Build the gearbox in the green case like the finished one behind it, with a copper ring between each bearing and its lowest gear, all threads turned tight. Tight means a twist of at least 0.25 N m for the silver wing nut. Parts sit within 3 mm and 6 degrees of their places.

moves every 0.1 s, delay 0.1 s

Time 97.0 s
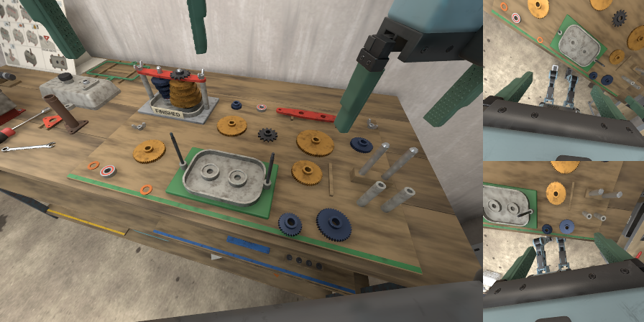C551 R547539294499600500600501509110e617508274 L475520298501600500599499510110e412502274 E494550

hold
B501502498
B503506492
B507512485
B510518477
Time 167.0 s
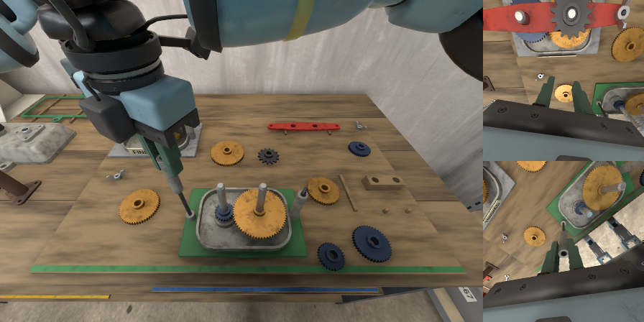C549 R475555291499600499586500450016e552505286 L441564328500600500597500474034e387526276 E500549

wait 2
R500500500
hold
R500501500
R500507500
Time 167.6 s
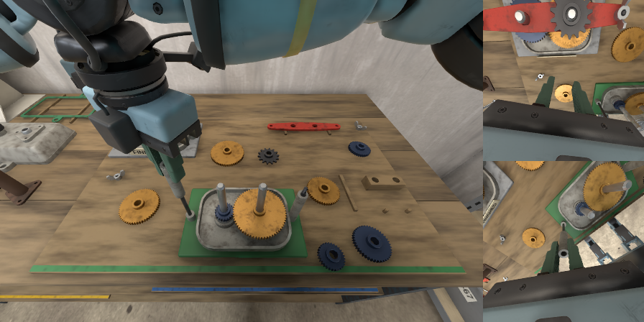C549 R475558291499600499587500450016e552506286 L441564328500600500597500474034e387526276 E500549

R500516500
R500527500
R501534500
R500532499e499512505
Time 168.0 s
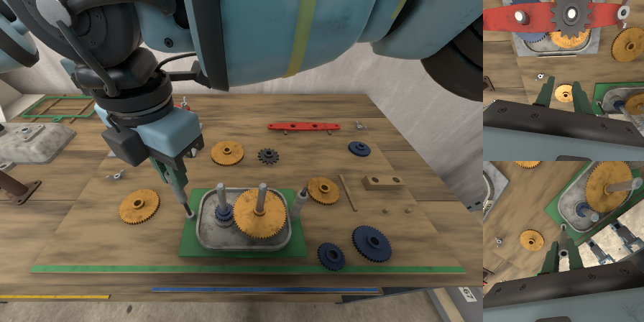C549 R475565291499600499586500450016e552510288 L441564328500600500597500474034e387526276 E500549

R500526500e499508503
R500518500
R500511499
R500505500
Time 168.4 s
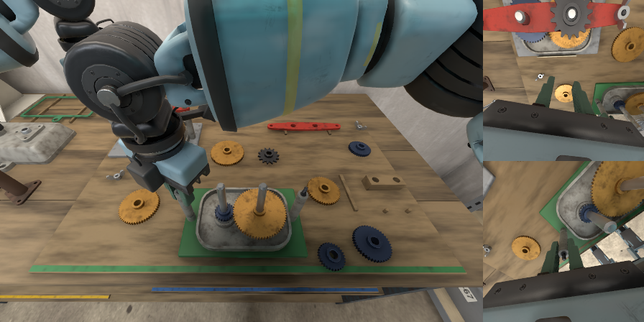C549 R475576291499600499587500450016e552514290 L441564328500600500597500474034e387526276 E500549

R500502500
hold
hold
R500501500500500500516
R500499500
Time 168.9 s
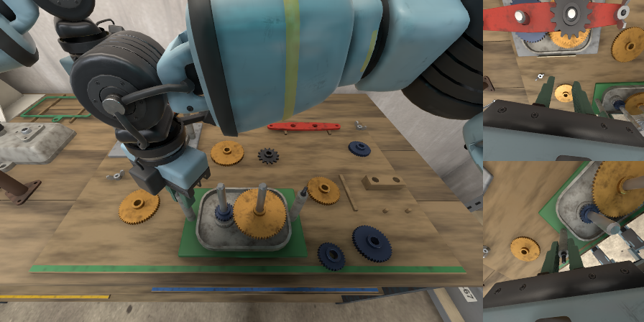C549 R475578291499600499586500450018e552514290 L441564328500600500597500474034e387526276 E500549

R500496500
R500492500
R500482500500499500500
R501471500500497500500
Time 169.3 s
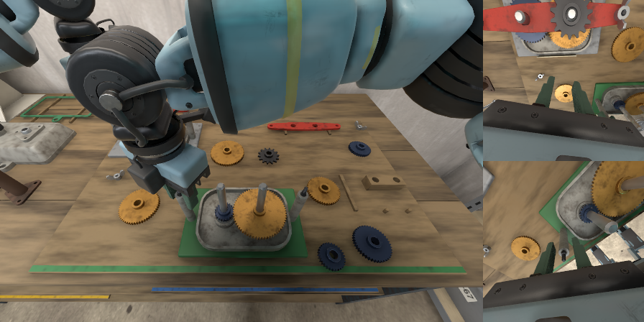C549 R475576291499600499586500450032e552514289 L441564328500600500597500474034e387526276 E500549

R505458499499494500500
R511452498499490500500
R527464493499484500500e526486496
R543484489499479500500e542495500
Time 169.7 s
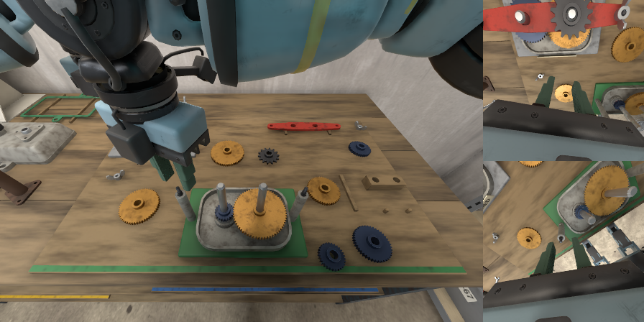C549 R478559291499600498591500458032e555508287 L441564328500600500597500474034e388526276 E500549

R550505488499478500500e549507503
R551521487499480500500e550516504 L500500500
R550528487499481500500e549520502
R549530487499480500500e548523499
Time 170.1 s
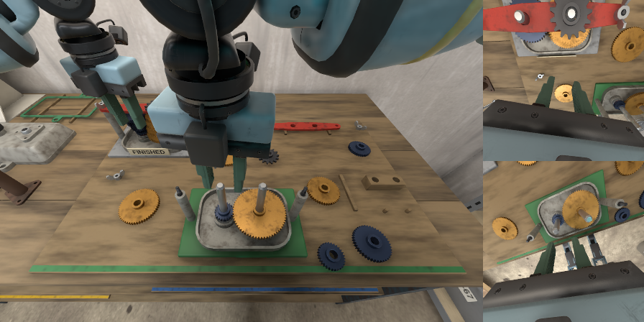C549 R498559285499600497599500488032e574509288 L441564328500600500597500474034e387526276 E500549

R549530487499481500500e545523495
R550529487499481499500e547525492
R550529487499481499500e545523487
R548529488499481499500
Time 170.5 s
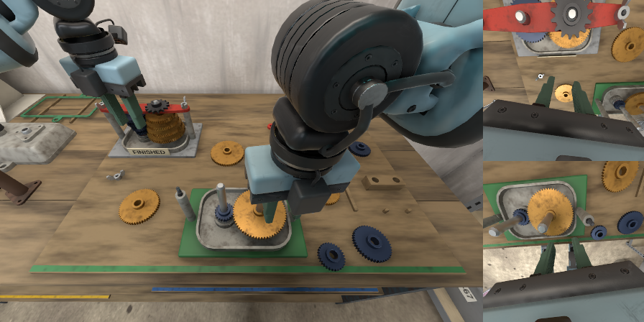C549 R520572279500600496598500518032e596520286 L441564328500600500597500474034e387526276 E500549

R545529488499482500500
R541528489499484500500
R529523492499488499500
R516516496499493499500
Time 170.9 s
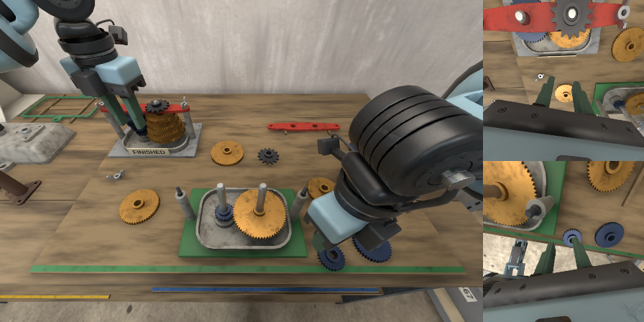C549 R540585274502600495590501544032e615531277 L441564328500600500597500474034e387526276 E500549

R506508499500497499500
hold
R500500500500500500500
hold
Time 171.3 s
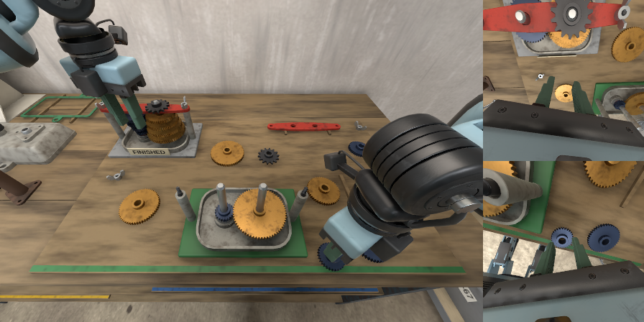C549 R544590273503600495587500550032e619534275 L441564328500600500597500474034e387526276 E500549

R499501500
R499503499
R499507498e499500501
R499511498
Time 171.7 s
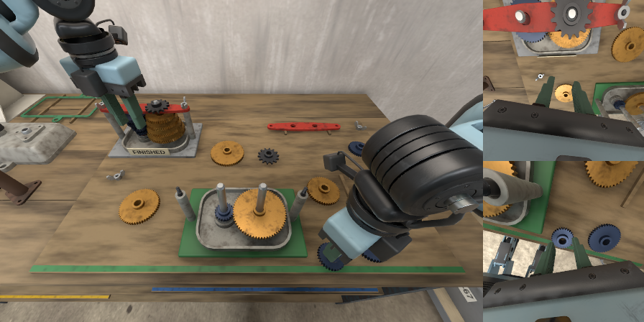C549 R544590273503600495587500550032e619535275 L441564328500600500597500474034e387526276 E500549

R499513499
R500512499
R500508500
R500504500
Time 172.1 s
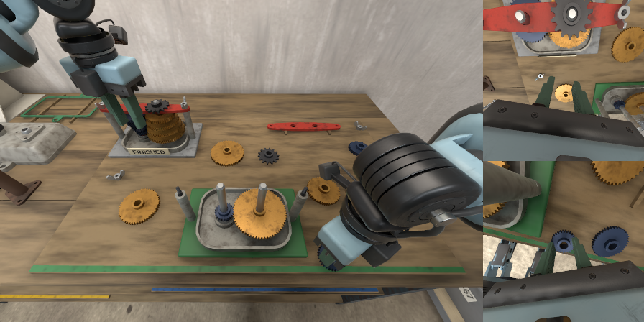C549 R544595272503600495587500550032e618537275 L441564328500600500597500474034e387526276 E500549

hold
R500501500500500500468
hold
hold
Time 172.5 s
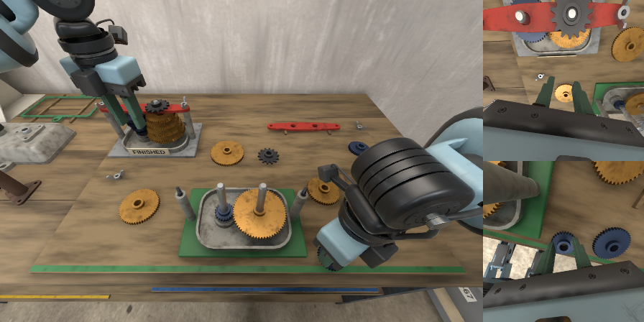C549 R544596272503600495587500550026e618538276 L441564328500600500597500474034e387526276 E500549

hold
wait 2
R500493500
R500482500
R499466500
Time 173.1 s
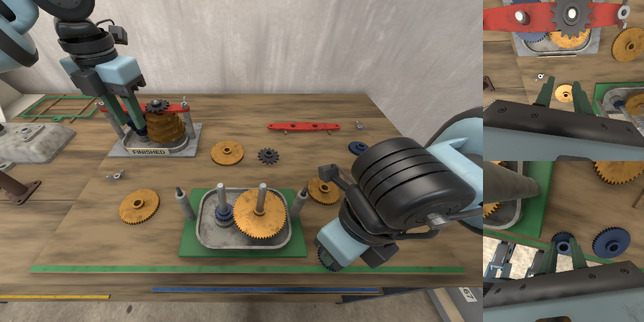C549 R544595272503600495587500550024e618537275 L441564328500600500597500474034e387526276 E500549

R496453501e497472498
R489449504e488466502
R480449508e478467508
R469456512e467472515
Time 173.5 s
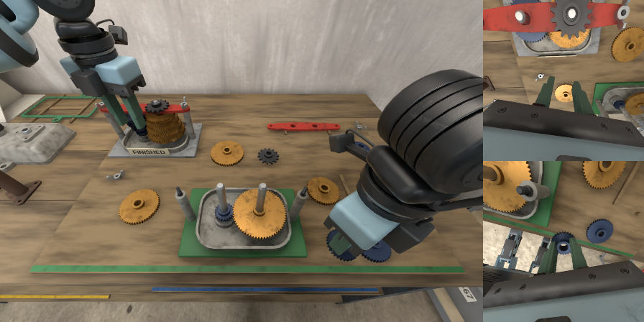C549 R541577273502600495587500550024e616526275 L441564328500600500597500474034e387526276 E500549

R459465515e457477520
R452475517e451481521
R449482518e449484518
R448486519e448488515
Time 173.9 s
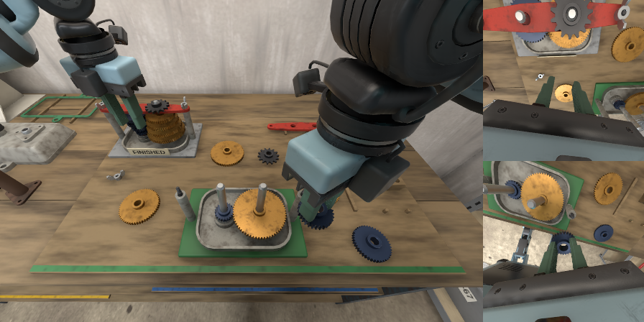C549 R524561279503600494587500550024e599515283 L441564328500600500597500474034e387526276 E500549

R448488519e448491512
R449494519e449494509
R453500517e455500507
R469507512e469504505
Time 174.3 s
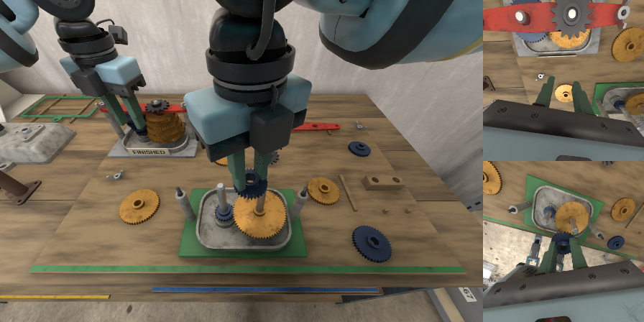C549 R502555287503600494587500550024e576511288 L441564328500600500597500474034e387526276 E500549

R486512507e487505503
R496509503
hold
R500501500
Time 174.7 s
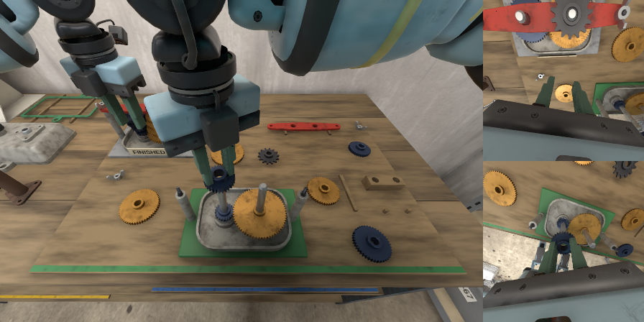C549 R493559291503600495587500550024e567513290 L441564328500600500597500474034e387526276 E500549

hold
hold
hold
R500501500
R499503500
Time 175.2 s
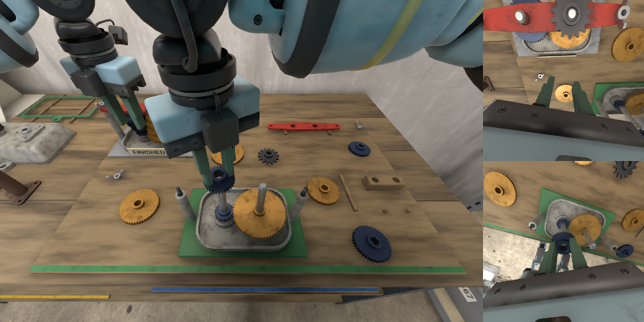C549 R493559291503600495587500550024e567513290 L441564328500600500597500474034e387526276 E500549

R499507499
R500509499
R500510500
R500509500
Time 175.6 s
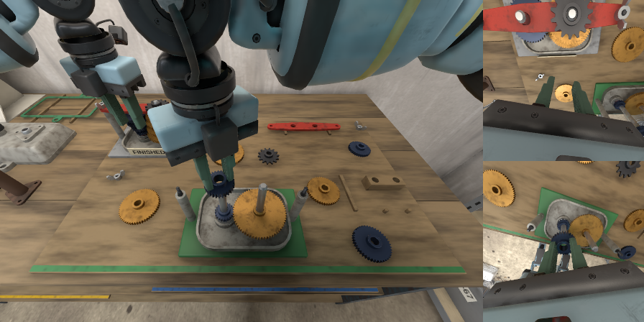C549 R492562291503600495587500550024e567514291 L441564328500600500597500474034e387526276 E500549

R500505500
hold
hold
R500507500
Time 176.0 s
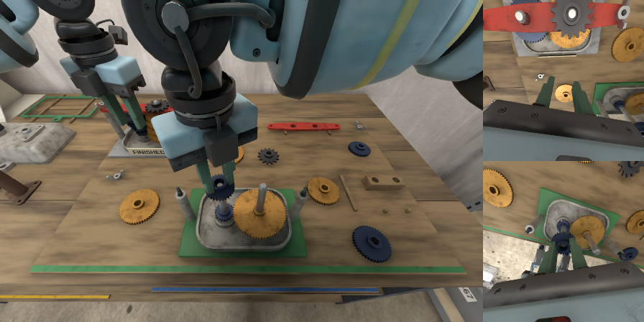C549 R492564291503600495587500550024e567515291 L441564328500600500597500474034e387526276 E500549

R500515500
R500524500
R500530500
R500529499e500513504
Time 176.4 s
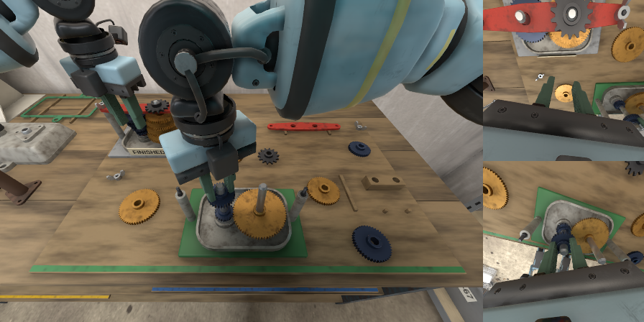C549 R492573291503600495587500550024e567519292 L441564328500600500597500474034e387526276 E500549

R500523499e500508502
R500516500
R500510500
R500504500
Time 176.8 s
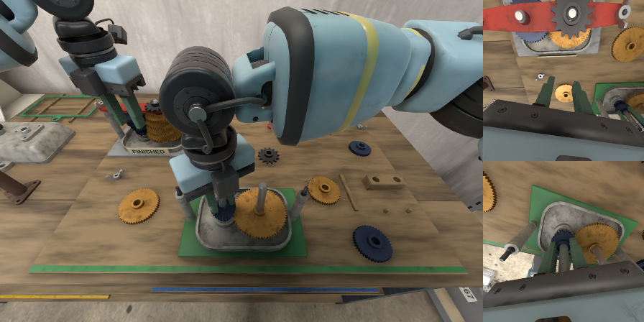C549 R492581291503600495587500550024e567523293 L441563328500600500597500474034e387526276 E500549

hold
hold
R500500500500500500510
R500499500
R500497500
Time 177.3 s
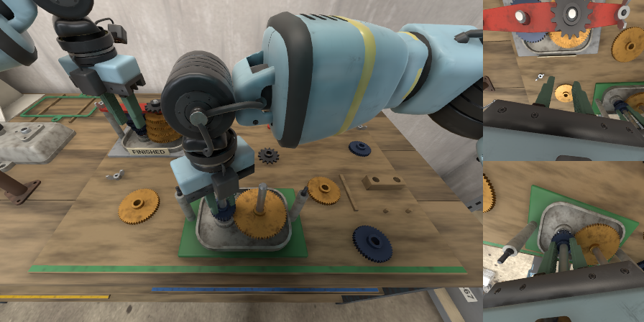C549 R492582291503600495587500550024e567524293 L441563328500600500597500474034e387526276 E500549

R500492500 L501500500
R500482500 L508500502
R500470500500501500500 L518499504
R502456501500503500500 L533499507
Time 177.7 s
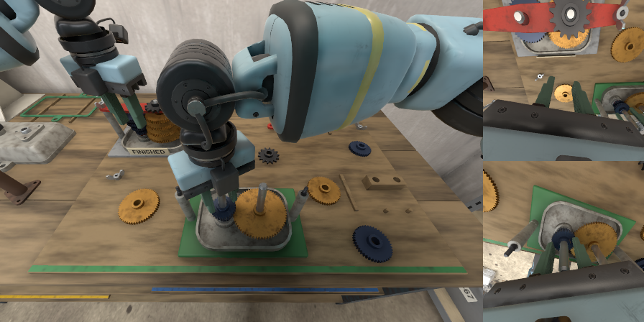C549 R492576291503600495587500550034e568520292 L444563328500600500597500474034e390525278 E500549

R505448504500504500500e503473491 L546498510
R516450510500506500500e513475490 L554498513
R529461517500509500500e525484491 L556499513
R541482523500511500500e536496493 L556504513
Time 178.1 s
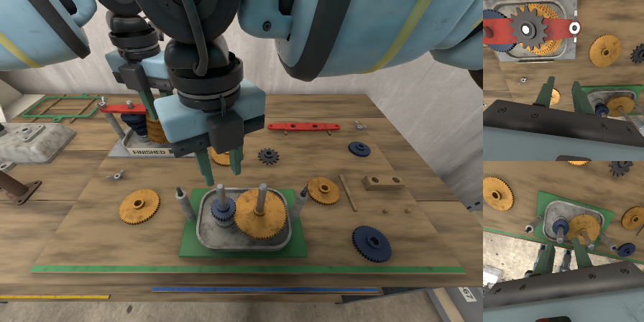C549 R496558293502600495590500544034e570512290 L461563333500600500597500474034e403524286 E500549

R547502527501511500500e542505494 L555509513
R548515528501511500500e543512494 L547524511
R548519528501511500500 L538538508
R547521528501510500500 L523546505
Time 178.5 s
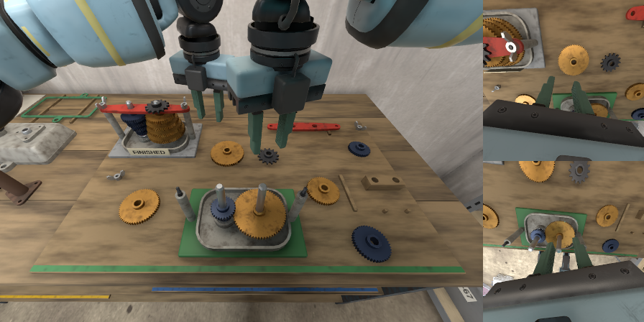C549 R515556304501600496596501528034e587513287 L484568338500600499597500474034e424525293 E500549

R547521528501510500500 L512548503
R547521527501511500500 L504537501e500516502
R547521527501511499500e530513487 L501523500
R548520527501510499500e526511487 L499510500
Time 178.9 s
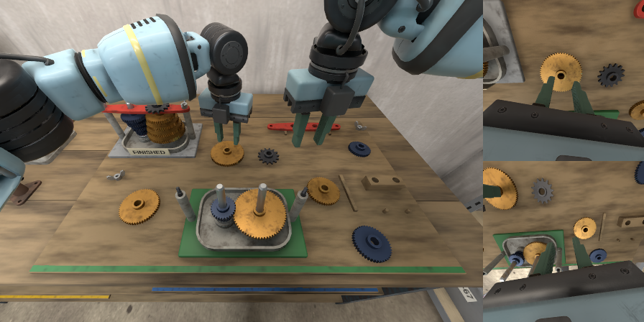C549 R536565316500600497599501512034e604522282 L491587340500600499597500474034e429535295 E500549

R547520528501510500500e523513488
R547521528501511500500e520513489 L500501500
R547521528501511500500
R548521528501510500500
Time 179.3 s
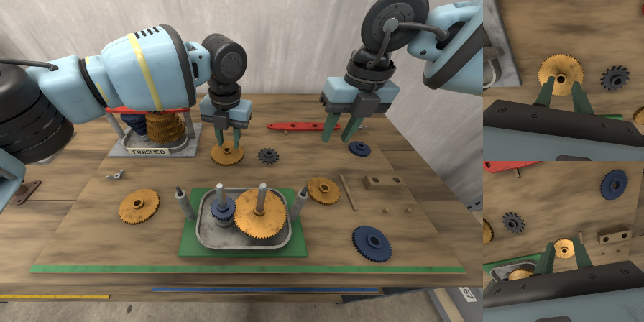C549 R558574328499600498600501496034e614527277 L491590340500600500597500474034e429536295 E500549

R547521527501510499500
R545521526502510499500
R541522524502509500500
R529519517501507500500
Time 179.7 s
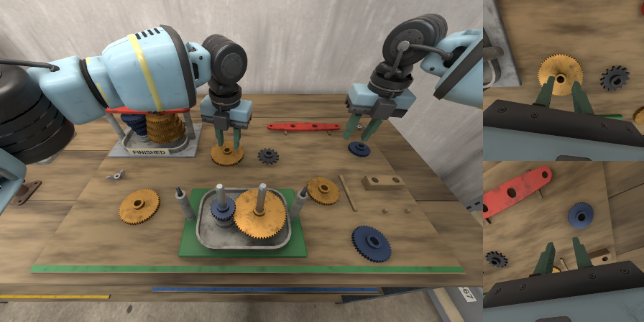C549 R578584339500600499598500481034e619533275 L491590340500600500597500474034e429536295 E500549

R515514509500504499500
R505507504
R501502502
hold
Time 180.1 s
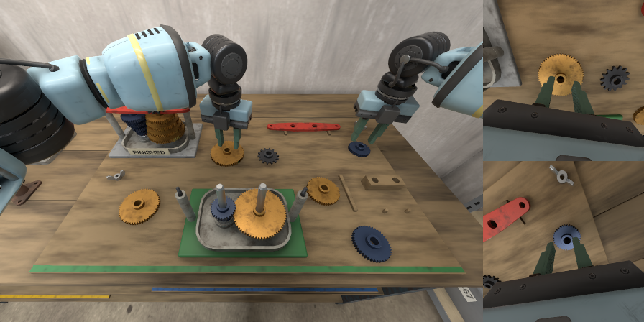C549 R587590344500600499597500474034e619536275 L491590340500600500597500474034e429536295 E500549

hold
R501502498 L498503501
R503506497 L496506501
R504511497 L496511500
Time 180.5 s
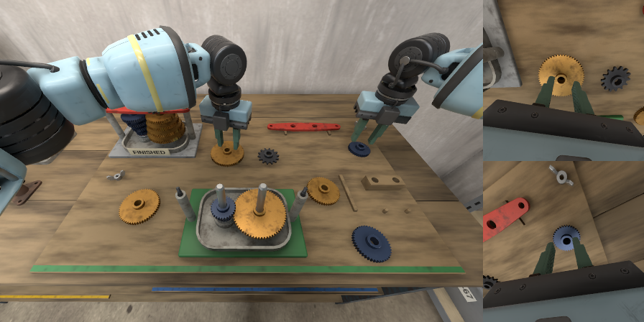C549 R588591344500600500597500474034e619537275 L490591340500600500597500474034e429536295 E500549

R503514498 L498514500
R502513499 L499513500
R501509500 L500508501
R500504500 L500504500
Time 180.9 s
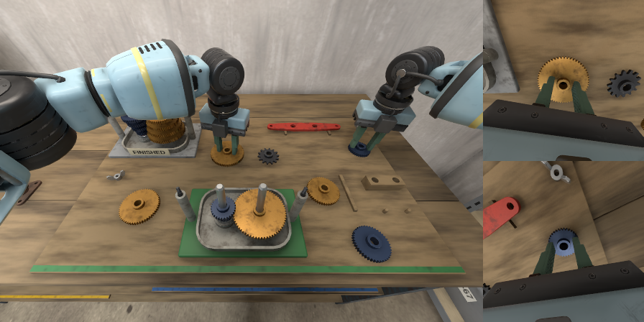C549 R589596343500600500597500474034e620539274 L489596340500600500597500474034e428539295 E500549

hold
hold
R500502500500500501466 L500502500500500500466
hold
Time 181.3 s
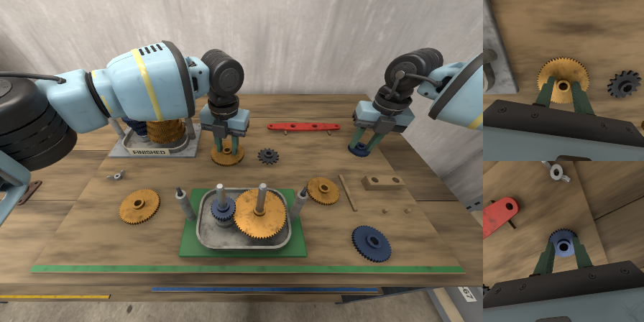C549 R589597343500600500597500474034e621539274 L490596340500600500597500474033e428539295 E500549

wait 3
R500502500500500500500
hold
hold
L500493500
L500481499
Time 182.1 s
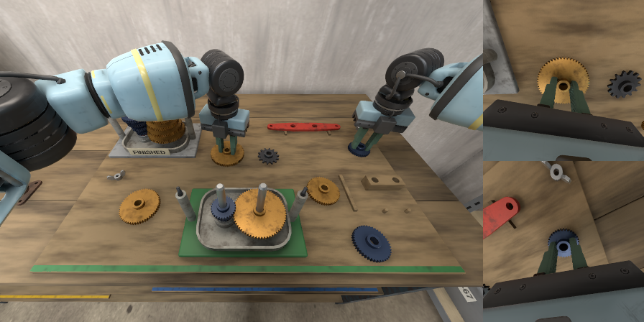C549 R589597343500600500597500474024e621539274 L490596340500600500597500474025e427539295 E500549

L503461494
L506447486e499471497
L511446474e499468495
L515453463
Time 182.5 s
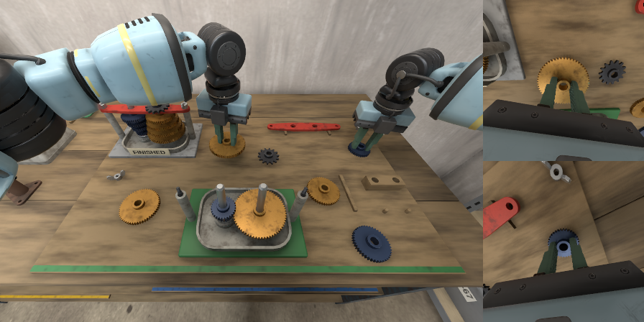C549 R589597343500600500597500474024e621539274 L491582337500600500597500474024e427532294 E500549

L518462454
L520469450
L521473448e507480495
Re500497500 L522475447e511480495
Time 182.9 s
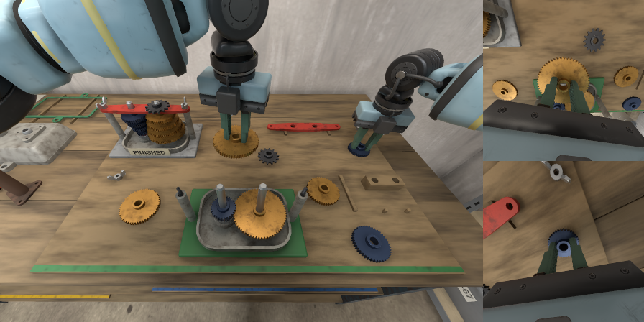C549 R589597343500600500597500474024e621539274 L498565318500600500597500474024e427523292 E500549

L522478447e513481495
L520485451e515485496
L514497465e510493498
L508508482e507499500
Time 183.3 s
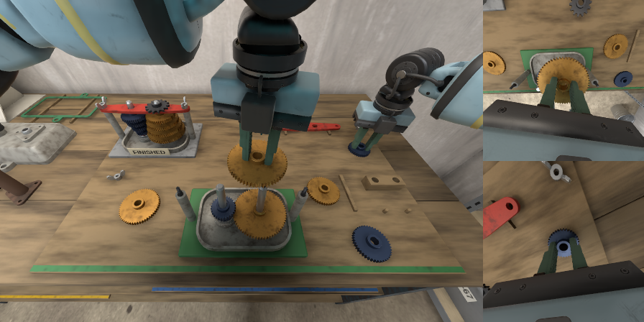C549 R589596343500600500597500474024e621538274 L508556295500600500597500474024e432514290 E500549

L503507493
L501502498
hold
hold
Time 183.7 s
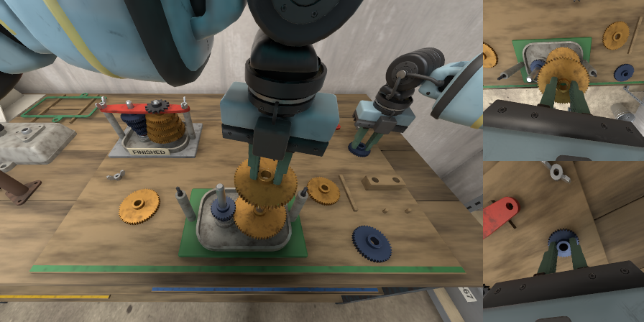C549 R589596343500600500597500474024e621538274 L510559290501600500597499474024e434514290 E500549

hold
L500500501
L500502501
L500506501
L500508500
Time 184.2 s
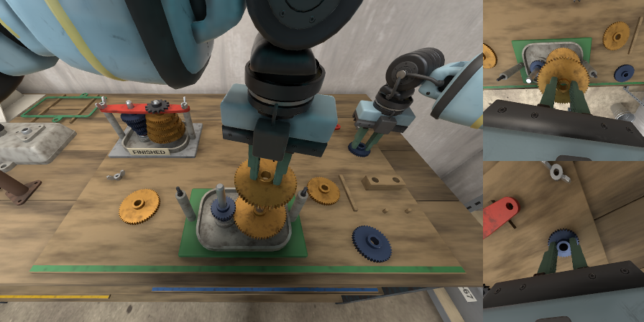C549 R589596343500600500597500474024e621538274 L510560291501600500597499474024e434515291 E500549

L500509500
L500507500
L500504500
hold
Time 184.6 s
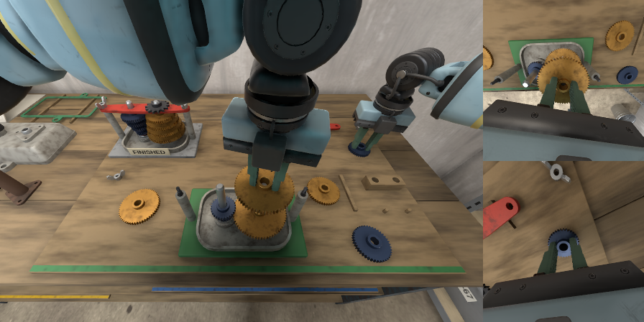C549 R589596343500600500597500474024e621538274 L510564291500600500597500474024e433517291 E500549

hold
hold
L500505500
L500514500
L500524500
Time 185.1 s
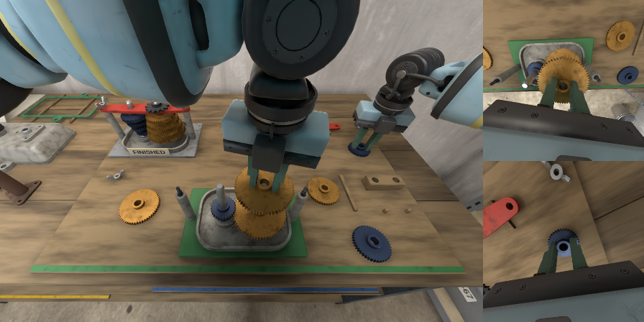C549 R589596343500600500597500474024e621538274 L510565291501600500597499474024e433518292 E500549

L500529500
L500528500
L500522500
L500515500
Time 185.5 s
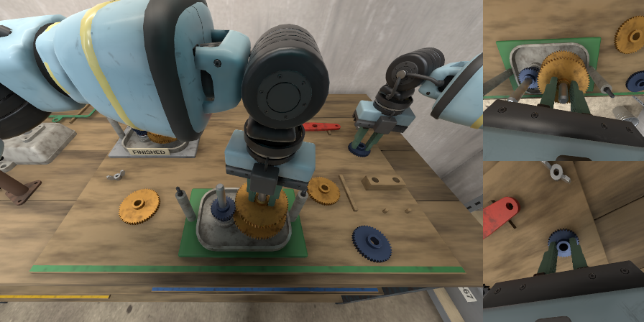C549 R589596343500600500597500474024e621538274 L510578291500600500597500474024e433524293 E500549

L500509500e501501500
L500503500
hold
hold
